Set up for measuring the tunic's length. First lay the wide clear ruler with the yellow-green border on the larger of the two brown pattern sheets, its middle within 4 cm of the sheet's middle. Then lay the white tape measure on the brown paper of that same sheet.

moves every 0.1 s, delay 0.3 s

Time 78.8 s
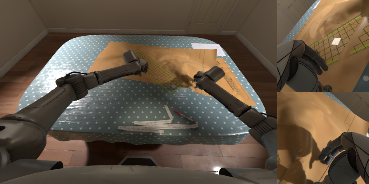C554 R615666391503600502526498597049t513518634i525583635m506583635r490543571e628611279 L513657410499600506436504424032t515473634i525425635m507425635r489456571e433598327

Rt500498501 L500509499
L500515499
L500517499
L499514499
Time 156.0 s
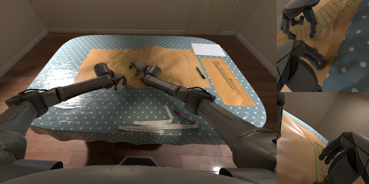C554 R495662421464585539443447563048t513519634i525583635m506583635r490543571e572610315 L472665383496600493440492420065t512489634i526406635m507410635r489456572e393603308

Li499510500
hold
hold
Li500501500m501499501
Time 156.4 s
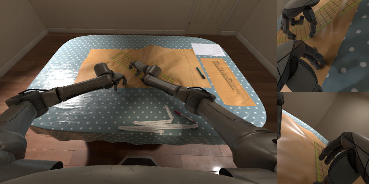C554 R495662422464585539443447563048t513518634i525583635m506583635r490543571e572610315 L472666383495600493440491420063t512489634i525412635m507408634r489456572e394603308

Lm501499501
Li500499500m501500502
hold
Li500498500
Li500497501
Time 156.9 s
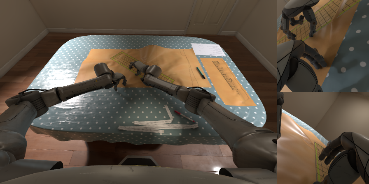C554 R495662422464585539443447563048t513518634i525583635m506583635r490543571e572610315 L471666383495600493440491420062t512489634i526414635m507408635r489456572e394603308

Rt500498500 Li500496500
hold
R502500500 Lm500501501
Li500498500
Li500498500
R502500500
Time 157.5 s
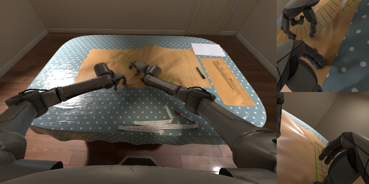C554 R495662422464585539443447563048t513519634i525583635m506583635r490543571e572610315 L471665383495600493440491420064t512489634i525410635m507408635r489456572e393603308

hold
Lm500502501
R503500500t500498501
hold
hold
R502500501
Rt499497500
Li501499500m499503501
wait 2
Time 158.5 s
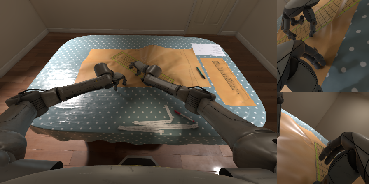C554 R495662422464585538443447563048t513519634i525583635m506583635r490543571e572610316 L471665383495600493440492421065t512489634i526409635m507408635r489456572e393603308

R503500500
Rt499497500 Lm500503501
Li500499501
R503500501
hold
Lm500504501
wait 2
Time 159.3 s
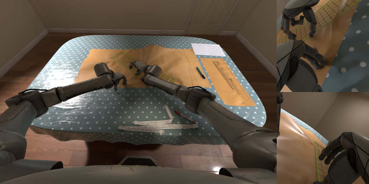C554 R495662422464585539443447563048t513519634i525583635m506583635r490543571e572610316 L472665383495600493440492421065t512489634i526408636m507408636r489456572e393603308

Li500500499
Lm500505500
R503500500
hold
Rt499496500
R503500500
Li499500500
hold
R503500500
Rt499497501
Lm501505500
R503500500 Li500501500
Li500501501
R503501501 Lm500506500
hold
R503501500t500497500
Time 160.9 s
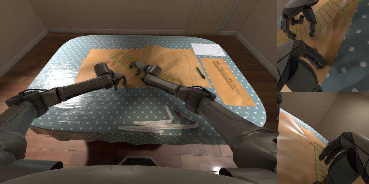C554 R495662422464585539443447563048t513519635i525583635m506583635r490543571e572609316 L472665383495600493440492421065t512489634i525409635m507408635r489456572e394603308

R503501500 Li501502500m500499500
Lm500496500
Li501503500
Rt499497499 Lm500496500
hold
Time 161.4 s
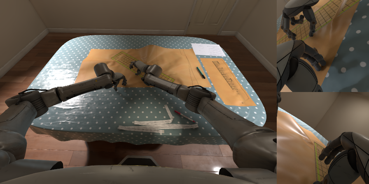C554 R496662423464585539443447563048t513519634i525583635m506583635r490543571e572609316 L472665383496600493440492420063t512489634i525408636m507413635r489456572e393603308

R503500500 Li501504500m499497500
hold
Li500505500
Rt499497501
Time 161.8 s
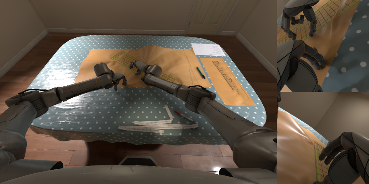C554 R496662423464585539443447563048t513519633i525583635m506583635r490543571e572609316 L471665383496600493440492420065t512489634i526407635m507409635r489456572e393603308

R503500500
Li500506500
hold
Lm500499501
Li500507500
R503500500
Li500507500m501499501
Li500507500
R503500500 Li500507500
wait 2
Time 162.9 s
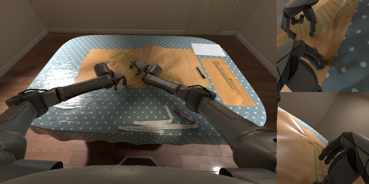C554 R496662423464585539443447563048t513519634i525583635m506583635r490543571e572609316 L471665383495600493440492420064t512489634i526409635m507409635r489456572e394603308

R503500500 Li499500500
Li500496500
Li500495500
R503500500
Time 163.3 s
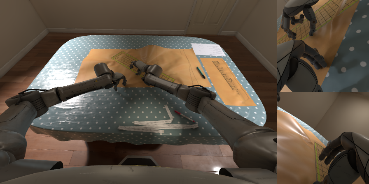C554 R496662423464585539443447563048t513519634i525583635m506583635r490543571e572608316 L471665383495600493440491420062t512489634i526414635m507408635r489456572e393603308

Li500496500m500501501
hold
R503500500 Li500497500
hold
Lm500502501
hold
R503500501 Li500498500
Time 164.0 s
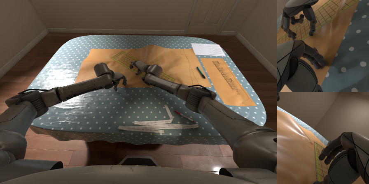C554 R497662423464585539443447563048t513519634i525583635m506583635r490543571e572608317 L471665383495600493440491420065t512489634i525409635m507408635r489456572e393603308

hold
Lm500503501
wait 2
Lm500504501
hold
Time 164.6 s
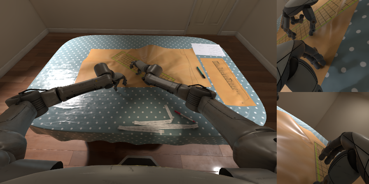C554 R497662424464585539443447563048t513519634i525583635m506583635r490543571e572608317 L471665383495600493440492421065t512489634i525408635m507407635r489456572e393603308

hold
Li500501500m500504501
Lm500505501
hold
